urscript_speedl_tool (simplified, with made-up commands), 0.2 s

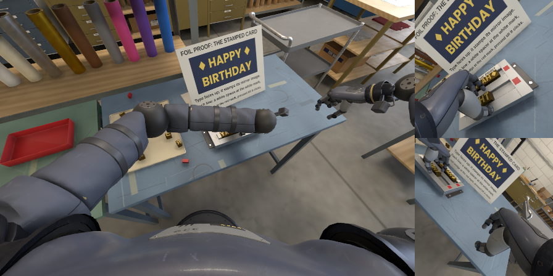R 456 468 407, -3 100 4, -62 -5 78, 21, tips 15 22 125, 15 72 126, 7 43 74, -10 40 66, -21 39 59. L 129 548 388, -2 100 5, 38 5 -92, 27, tips 15 -16 124, 15 -72 125, 6 -44 72, -10 -41 63, -21 -39 58. Base. Camera 600, 0 85 52, 100 0 0

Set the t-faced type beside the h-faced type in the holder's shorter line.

right: speedl(in_tool([0.000, 0.000, 0.000, 0.00, 0.00, 0.00]), a=5)
right: rq_move(199)
right: set_thumb([0.000, 0.000, 0.000])
right: set_index([0.000, 0.000, 0.000])
right: set_middle([0.000, 0.000, 0.000])
right: set_ring([0.000, 0.000, 0.000])
right: set_little([0.000, 0.000, 0.000])
left: speedl(in_tool([-0.005, -0.007, -0.108, 0.00, 0.00, 0.00]), a=5)
left: rq_move(189)
left: set_thumb([-0.001, -0.018, -0.002])
left: set_index([0.000, 0.000, 0.000])
left: set_middle([0.004, -0.004, -0.006])
left: set_ring([0.000, -0.002, 0.005])
left: set_little([-0.002, 0.006, 0.007])
set_base([0.000, 0.000, 0.00])
